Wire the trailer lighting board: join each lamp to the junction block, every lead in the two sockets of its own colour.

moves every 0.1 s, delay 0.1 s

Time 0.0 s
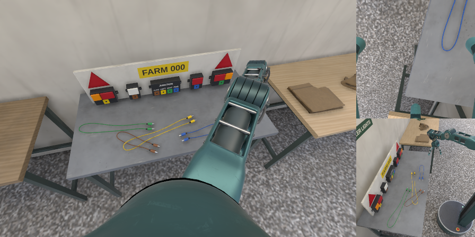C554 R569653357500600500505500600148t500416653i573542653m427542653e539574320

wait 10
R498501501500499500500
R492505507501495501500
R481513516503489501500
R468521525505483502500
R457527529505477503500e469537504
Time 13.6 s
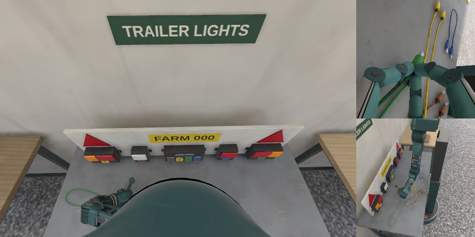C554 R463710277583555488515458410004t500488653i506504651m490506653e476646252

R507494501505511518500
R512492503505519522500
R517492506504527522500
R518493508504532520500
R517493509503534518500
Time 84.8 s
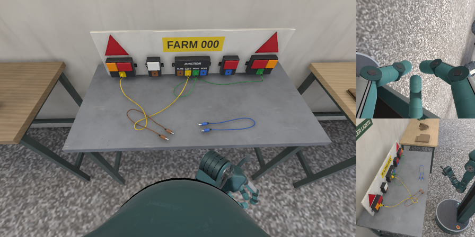C554 R558655275559564451494443418014t500484653i513508652m486508653e498649245

hold
hold
hold
B500500501
B502500505
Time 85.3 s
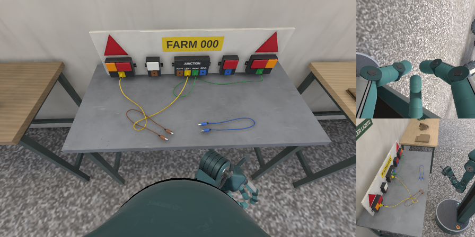C554 R557655275559564451494443418014t500484653i513508652m486508653e498649245

B504500512
B508500520
B511500528
B514500535
B517501542
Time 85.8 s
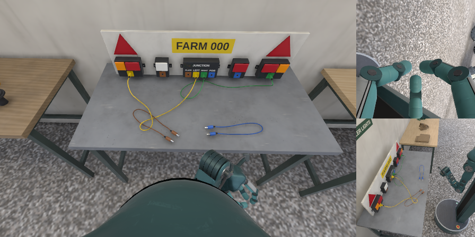C554 R557655275559564451494443418014t500484653i513508652m486508653e498649244

R499500501 B520501550
B523501556
B525501561
B527502568
B528502574
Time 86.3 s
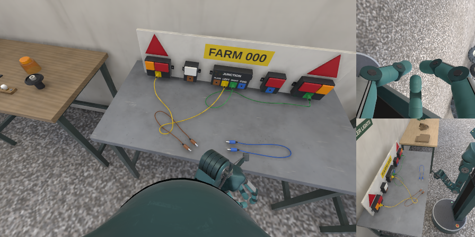C554 R557655276559564451494443418014t500484653i513508652m486508653e499649243

B530502577
B531502579
B532502583
B533503585
B533503586
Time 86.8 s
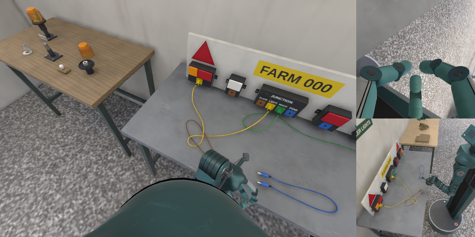C554 R557655275559564451494443418014t500484653i513508652m486508653e499649243

B533503585
B532503583
B532503582
B531503578
B529502574
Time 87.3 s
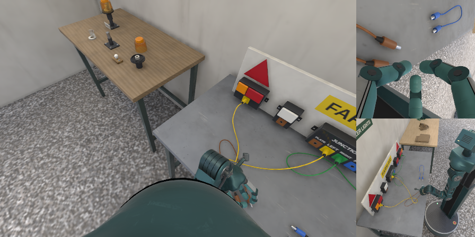C554 R557655275559564451494443418014t500484653i513508652m486508653e499649243

B527502570
B525502566
B523502561
B521502553
B518502546
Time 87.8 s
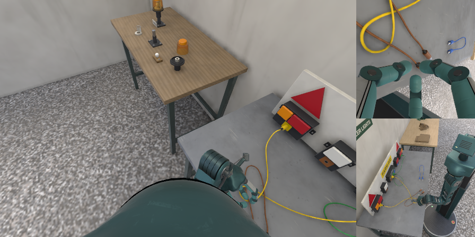C554 R557655275559564451494442418014t500484653i513508652m486508653e498649244

B515501538
B512501531
B509501524
B505501516
R501500499 B502501508
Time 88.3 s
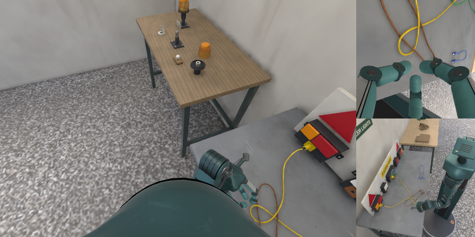C554 R557655275559564451494442418014t500484653i513508652m486508653e498649244

hold
hold
hold
hold
R504500496500506499500 B500500500
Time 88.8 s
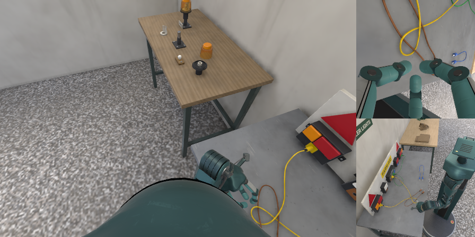C554 R557655275559564451494443418014t500484653i513508652m486508653e498649244

R509501491501513497500
R517501484502523495500
R523500478502533493500
R529501472501541491500
R533503468499545490500
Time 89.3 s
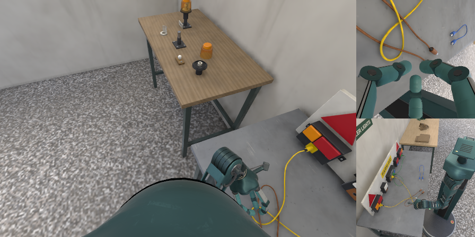C554 R566655265536561429452447430014t500484653i513508652m486508653e504649252

R534505465498547490500
R532507463497546490500
R527511464497540491500
R521515467496532493500
R513516475497522495500
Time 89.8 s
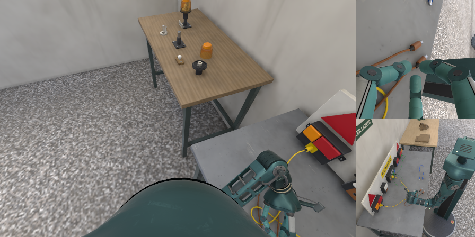C554 R579659248488556418412455482014t500484653i513508652m486508653e518646259

R506513483498512497500
R502508492499505499500
hold
hold
R500500500
R500500499
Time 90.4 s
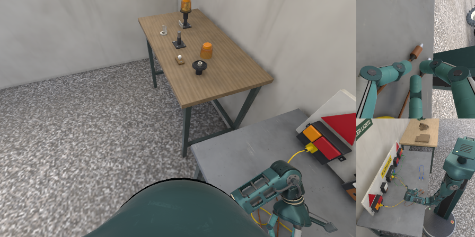C554 R581664242476554419409458498014t500484653i513508652m486508653e524644259

R498503494500499500500
R495506488
R493509484501497499500
R493511483501496499500
R494512484
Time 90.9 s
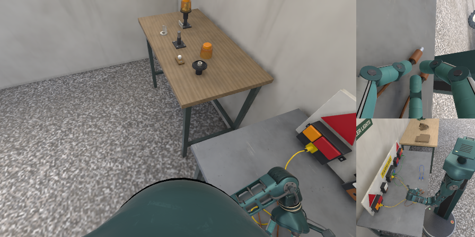C554 R579666237479555419409459495014t500484653i513508652m486508653e520646256

R495512487
R497510491
R499507494t500504500i498499500m503498500
R499503496t500506500i496497500m505497500
R499502497t500505500
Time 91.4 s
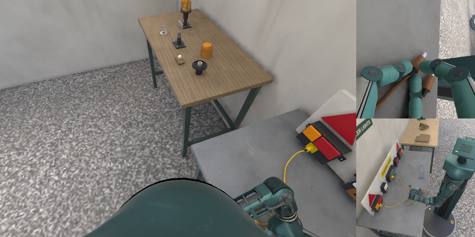C554 R578671232480555419409459494011t500487653i513507653m488507653e514647252

R499502498t500500499i495497500m499500500
R499503498t500499499i495497500
Rt500504498i498499498m504498498
R500504499t500506498i496498497m506496498
hold
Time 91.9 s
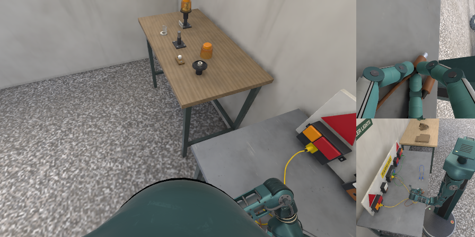C554 R578671231480555419409459494007t500488652i510506653m489506652e514648252

Rm505497498
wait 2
R500502499
hold
R500501499
R499500499
R499499499
hold
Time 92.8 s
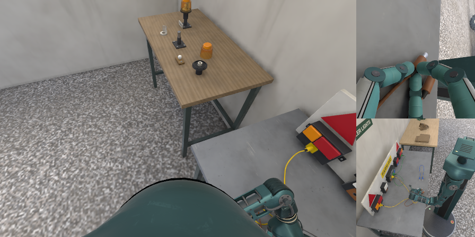C554 R578671231480555419409459494006t500489653i509505652m489506653e514648252

R500497500
R500495500
R500492500
R500490500
R500485500
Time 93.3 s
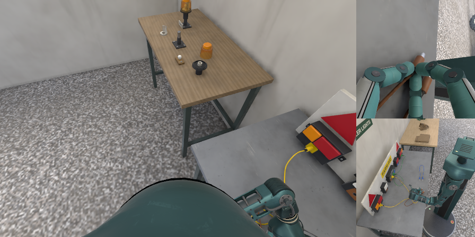C554 R578669231480555419409459494005t500489653i508504652m489506653e514647252

R500481500i499499499
R500482500m506496497
R500487500
R500493500
hold
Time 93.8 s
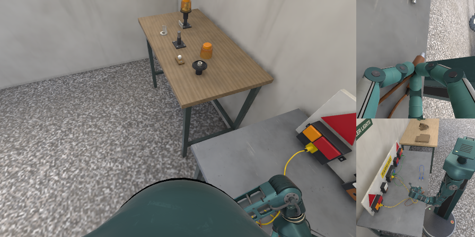C554 R577661231480555419409459494005t500489653i507504651m489506653e516647253

hold
hold
R504495502499495500500
R510491504499489500500
R517490506499481501500
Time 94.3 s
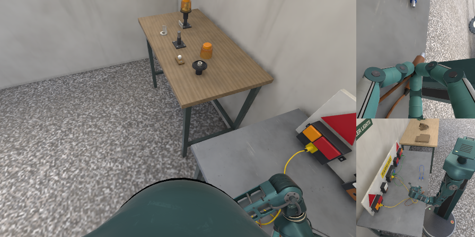C554 R580659232486554417410458488005t500489653i507504651m489506653e516647253

R522491509499474501500i499500500m506495497
R528494513499467500500m506495497
R533498515499463499500m506495497
R535501517499461499500i498499499m506497497
R536502520499461499500
